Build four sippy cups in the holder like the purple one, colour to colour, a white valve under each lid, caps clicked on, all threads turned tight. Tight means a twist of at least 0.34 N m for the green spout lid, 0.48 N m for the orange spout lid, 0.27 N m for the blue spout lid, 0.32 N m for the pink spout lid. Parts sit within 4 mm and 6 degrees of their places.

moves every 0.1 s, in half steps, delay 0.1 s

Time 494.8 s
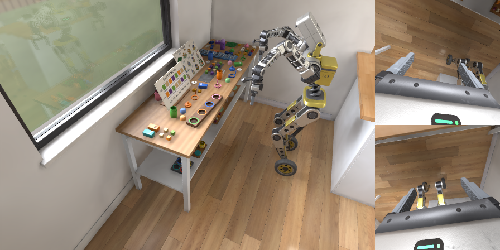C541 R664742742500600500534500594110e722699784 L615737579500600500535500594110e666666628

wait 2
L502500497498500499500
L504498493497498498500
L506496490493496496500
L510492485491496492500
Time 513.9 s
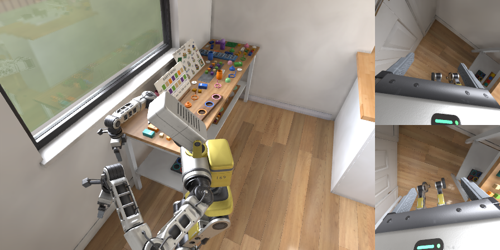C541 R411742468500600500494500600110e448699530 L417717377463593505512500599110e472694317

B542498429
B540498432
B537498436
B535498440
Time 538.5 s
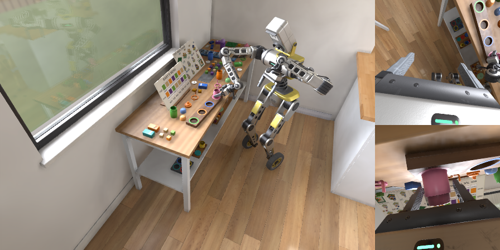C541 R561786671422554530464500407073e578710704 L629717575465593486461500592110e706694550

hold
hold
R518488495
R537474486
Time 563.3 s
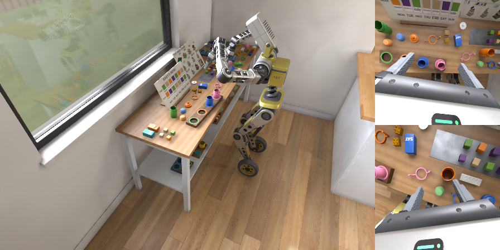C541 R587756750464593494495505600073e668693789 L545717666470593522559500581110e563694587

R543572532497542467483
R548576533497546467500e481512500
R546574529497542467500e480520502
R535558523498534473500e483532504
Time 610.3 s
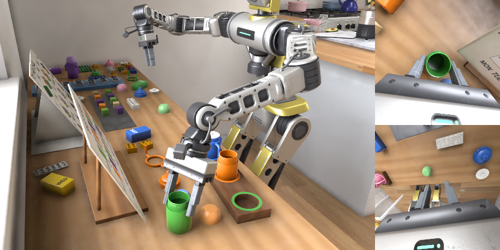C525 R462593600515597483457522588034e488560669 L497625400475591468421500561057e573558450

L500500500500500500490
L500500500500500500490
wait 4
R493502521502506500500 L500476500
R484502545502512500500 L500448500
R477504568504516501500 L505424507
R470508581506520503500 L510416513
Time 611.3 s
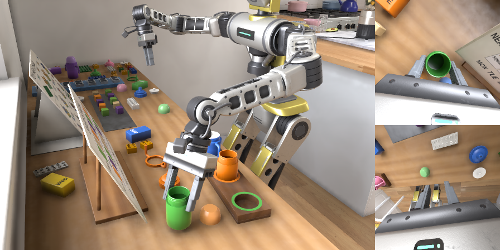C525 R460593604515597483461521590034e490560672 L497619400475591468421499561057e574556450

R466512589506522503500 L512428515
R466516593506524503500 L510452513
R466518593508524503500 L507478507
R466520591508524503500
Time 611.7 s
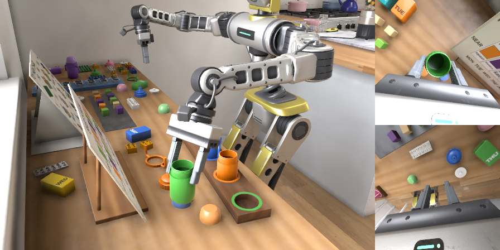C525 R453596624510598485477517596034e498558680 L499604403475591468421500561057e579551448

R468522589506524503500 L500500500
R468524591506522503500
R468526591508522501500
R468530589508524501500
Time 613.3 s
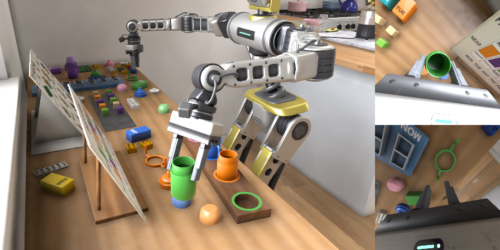C525 R430618687500600500531500595034e502559683 L499603403475591468421500561057e580551448

hold
R500518502
R502536502500502500500
R502548502
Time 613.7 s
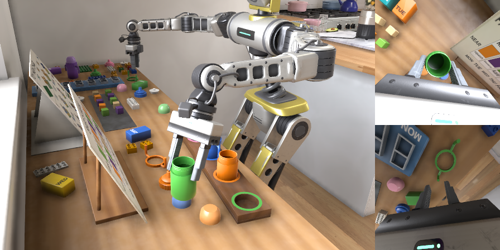C525 R430620687500600500531500595034e502560683 L499603403475591468421500561057e580551448

R500550502
R500542500
R500530500
R500514500
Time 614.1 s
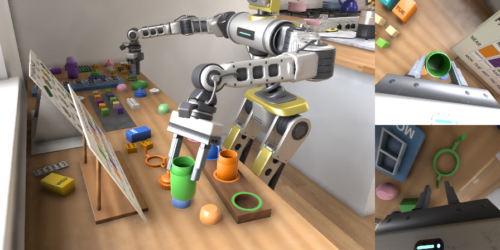C525 R431630687500600500532500595034e502563682 L499603403475591468421500561057e580551448

hold
hold
R500500500500500500466
hold
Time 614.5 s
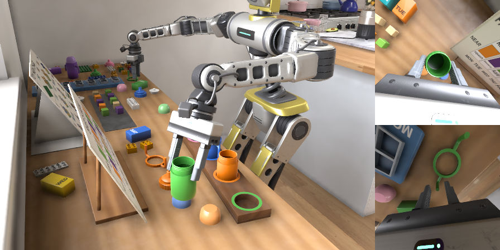C525 R431632687500600500532500595034e501563682 L499603403475591468421500561057e580551448

hold
hold
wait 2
R500476500 L521498509e530492498
R500450500 L547494518e558492494
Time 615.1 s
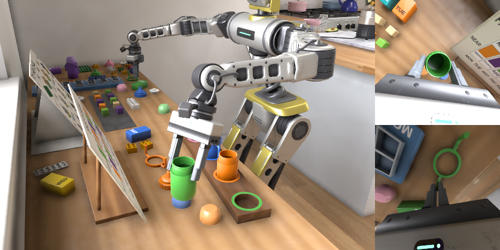C525 R431631687500600500532500595006e502562682 L500603403475591468421500561057e582550448

R502426500 L572494527e582498495
R500416500 L589500532
R500428500 L596504536
R500452502 L598510535
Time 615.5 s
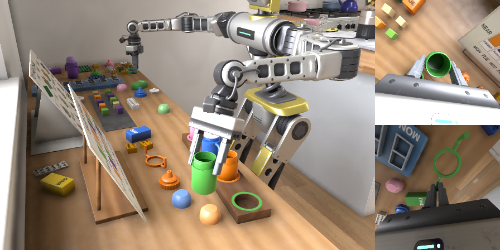C525 R431615687500600500532500595006e503558683 L516603409475591468421500561057e602551448

R500476502 L594516536
L585520533
L566518525
L545514516
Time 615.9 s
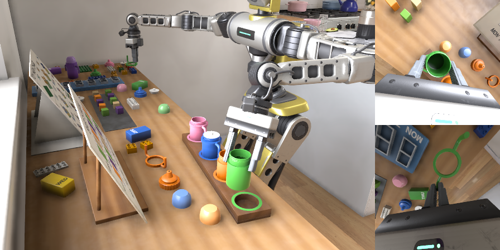C525 R431610687500600500532500595006e503558683 L534606416475591468421499561057e618553452

L521508507
hold
hold
L500500500
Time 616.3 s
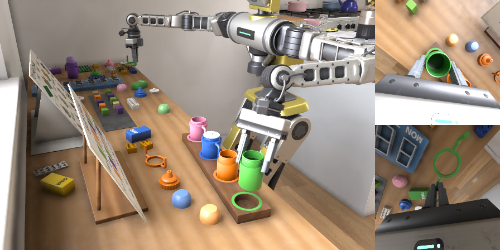C525 R431610687500600500532500595006e503558683 L540608418475591468421500561057e624553454

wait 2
L496518497
L493534493
L493542491
L495540493
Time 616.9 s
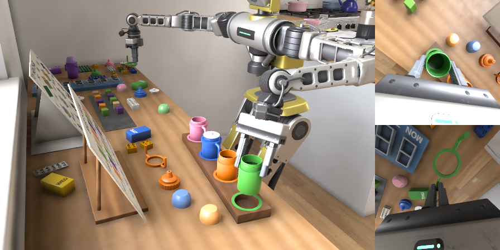C525 R431611687500600500532500595006e503558683 L539611418475591468421500561057e622553454

L498536498
L500532500
L500526500
L500520500
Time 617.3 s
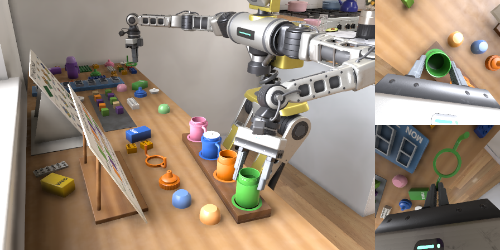C525 R431611687500600500532500595006e503558683 L539620417475591468421500561057e620554453

hold
L500504500500500500516
L500500500
hold
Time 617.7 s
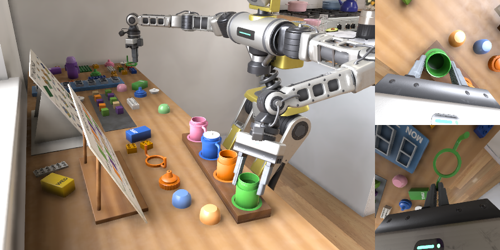C525 R431611687500600500532500595006e503558683 L539622417475591468421499561072e620554453

hold
hold
hold
R509492475494498497500 L505478507
R521484447485496492500 L512456517500500500511
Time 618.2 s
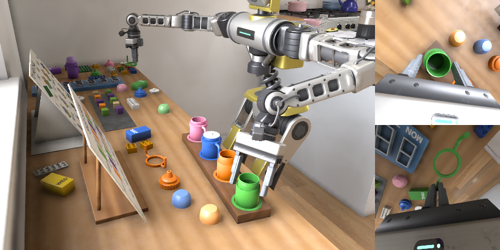C525 R431610687500600499532500595006e503558683 L539622417475591468421500561073e620554453

R532476423476494487500 L516436530504500501500
R538472404470492484500 L510426547510498501500e526504515
R540470396467490482500e500494500 L493440570523494503500e506506503
R540468396465490480500e498494498 L474464590535490505500
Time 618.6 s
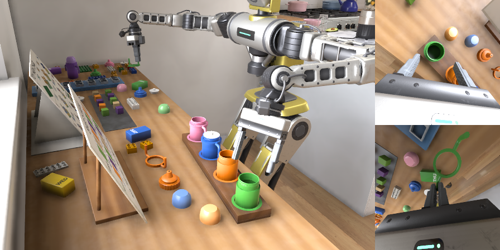C525 R439604666512597478527518595006e504557684 L541607428474593475419493559084e626554455

R542468393465492480500e498498498 L461476600543488506500
R542470393465490482500 L459482602545488506500
R542468393465490482500 L457482603545488506500
R542470393465490480500 L458482605545488506500
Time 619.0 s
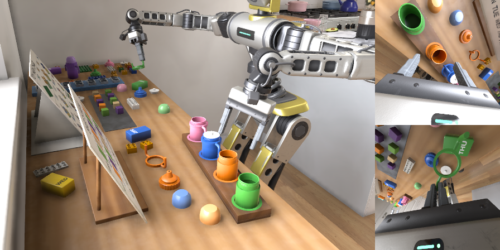C525 R447598645525587458524536590006e503557684 L533602447471596500416474547084e622553454

R540470394465490480500 L457482603545488506500
R540468394465492480500 L457482603545488508500
R542470395465492480500 L455484603545488508500
R542470395465490482500 L457484601545488508500
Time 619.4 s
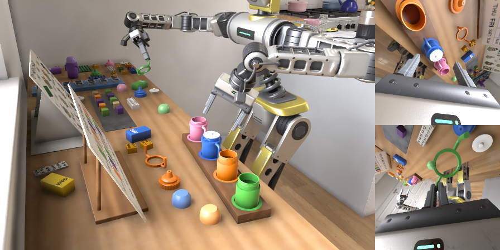C525 R458590619542567439525556579006e500560681 L522598473464587533414455524084e614552451

R540470396465492482500e484516484 L455484601545488508500
R541472398465492480500e481518480 L455486601545488508500
R541472398465492482500e479522477 L457488601545488508500
R539472398465492482500e476528471 L457486601545488508500
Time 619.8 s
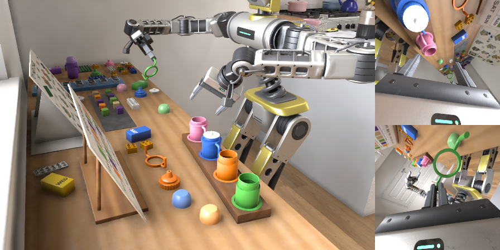C525 R466585599553545429529570566006e497563678 L514595493457572554415447502084e609552449

R539474400465492482500e475532467 L457486599545488508500
R539474402465490482500 L455488599547488508500e450506491
R540476404467492482500e475552451 L455488597547486508500
R536478408470492484500e482568444 L456488595545486508500
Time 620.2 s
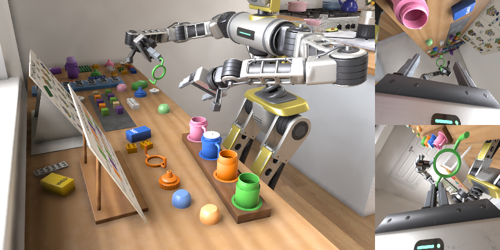C525 R476578574564515424536581546006e490573668 L503592518446544572419448471084e596554447

R527482430476494487500e489564447 L456488595545488508500
R516488453483498492500e497546462 L456488595543488508500e435586513
R507494479491500495500e499524480 L458490590542486509500e443610526
R503498494 L461490584542486509500
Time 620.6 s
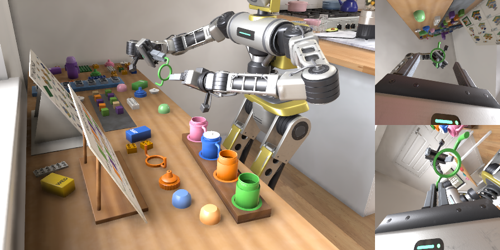C525 R480575563567500425540584536006e489583660 L494589536439519577424457451084e585565449

R500500500500500500500 L468492563531490506500
L479494541521494505500
L491498521510496503500
L497500506
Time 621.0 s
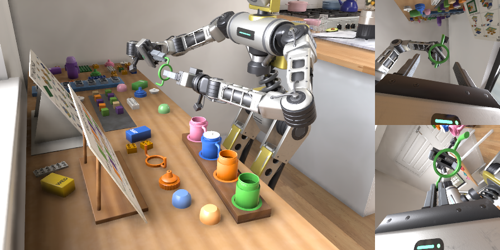C525 R480575563567500425541584536006e489584659 L488588549434500575429466438084e576584456

hold
L500500500
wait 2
L485500512500500502500
L473500524499498504500
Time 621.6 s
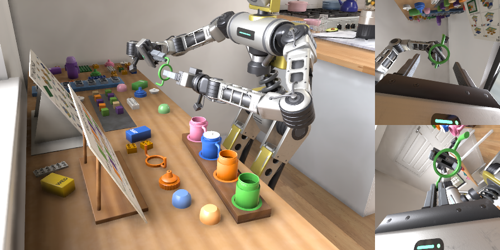C525 R480575563567500425540584536006e489584659 L488588549433500575430466437084e576585457

L470500528499498504500
L471498526
L475500524
L480500519500498500500
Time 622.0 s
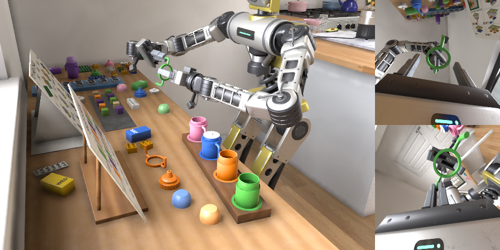C525 R480575563567500425540584536006e489584659 L481587555433498574431464437084e565585461

L489500512
hold
hold
hold
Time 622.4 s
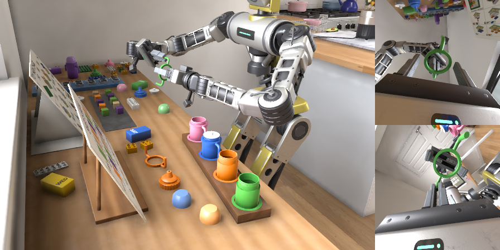C525 R480575563567500425540584536006e489584659 L479588557432499573432464436084e563585461

L500500500500500500460
L500500500500500500460
L500500500500500500460
L500500500500500500490
R500500500500500500528 L500500500500500500490
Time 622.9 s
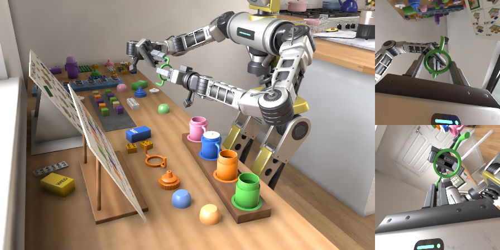C525 R480575563567500425540584536006e489584659 L479588557432499573432464436063e563585461

L500500500500500500490
Re503510496
hold
hold
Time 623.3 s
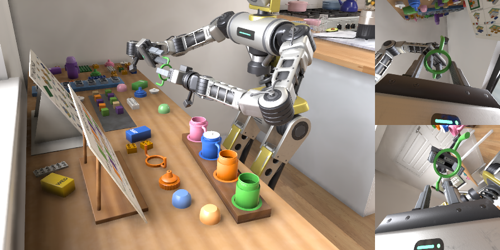C525 R480575563567500425540584536034e489585659 L479588557432499573432464436063e563585461

hold
R484500518e502504500 L516500482
R468502535502500502500e502504502 L533500459498500498500
R467510537514500512500e497490504 L541500432489502491500
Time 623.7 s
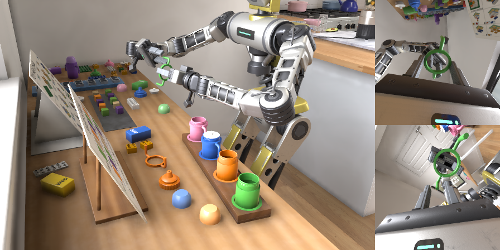C525 R477575566567500425540584536034e490585659 L482588554432499573432464436063e568584459

R470518532526500525500e489470508 L543498414482502484500
R479524521535500532500e485458508 L542498404477502479500
R491528509541500537500 L539500400473502477500
R496530503544500539500 L539498398472502475500
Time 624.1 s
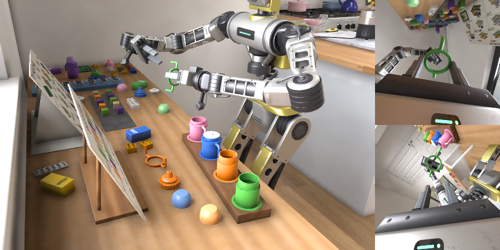C525 R472580571564528428524581553034e487578660 L491587535434518573427464442063e583561448

R495528505544500539500 L540498396472500475500e578428494
R493526505544500539500 L540500396472500475500e579458501
R491526505544500539500 L540504394472502475500e569476505
R491526505541500537500e480464485 L540506394473502477500e557486504
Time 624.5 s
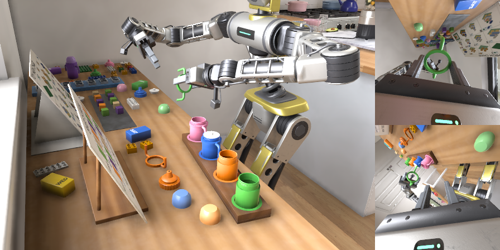C525 R471585572552563442505566575034e484572659 L499587516439541568421466449063e596551447

R491524507541500537500 L540508394470502476500
R491520509541500537500 L540508394470502476500
R491518509539500535500 L542510391472500475500
R493514507530500526500 L542514391472500475500
